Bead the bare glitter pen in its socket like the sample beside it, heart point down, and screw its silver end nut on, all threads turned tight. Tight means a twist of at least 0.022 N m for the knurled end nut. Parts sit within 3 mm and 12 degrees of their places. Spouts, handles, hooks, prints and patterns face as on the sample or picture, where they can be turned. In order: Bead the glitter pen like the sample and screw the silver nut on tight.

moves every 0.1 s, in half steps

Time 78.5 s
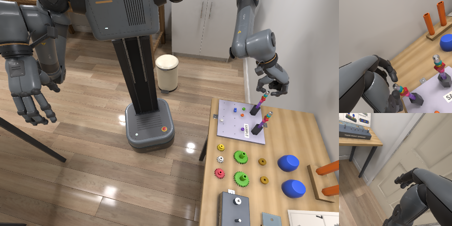C555 R407591320499600500521500402096t517487622i529606623m506607625r482607621e366615384 L594623357500600499401500513008t517471607i525437609m506457575r487460567e573562452

L499500502502410501500
L496502503502430501500
L497500501503456499500e496522459
hold
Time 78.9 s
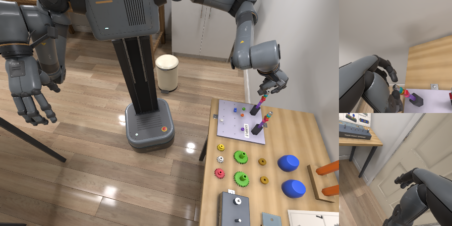C555 R407591320499600500521500402096t517487622i529606623m506607625r482607621e366615384 L593623357500600500408500462008t517471607i525437609m506457575r487460567e572573440

hold
hold
hold
hold
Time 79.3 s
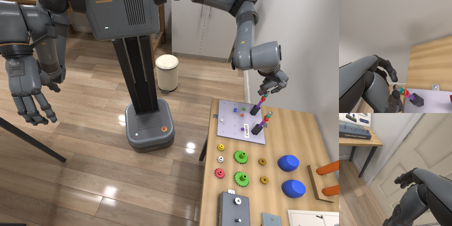C555 R407591320499600500521500402096t517487622i529606623m506607625r482607621e366615384 L593623357500600500408500461008t517471607i525437609m506457575r487460567e572573439

L498500499500502500500t501497500i500504500
L497500498500504500500t500496500
L497500498500508500500i499505500
L498500499500512500500t500497500i500505500
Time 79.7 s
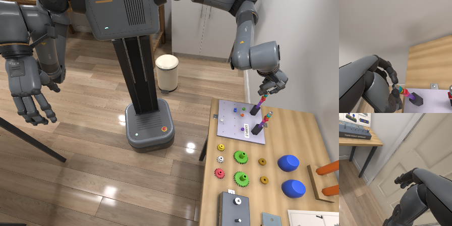C555 R407591320499600500521500402096t517487622i529606623m506607625r482607621e366615384 L593623357500600500406500465002t517468607i525441609m506457575r487460567e572572439

L500500500500522500500t500498500i499505500
L501500498499534502500t500502500i500501500
L502500501499550502500t501500499i500501499m500500499r500500499
L502500501500568500500t501497498i500503498m500500497r500500497
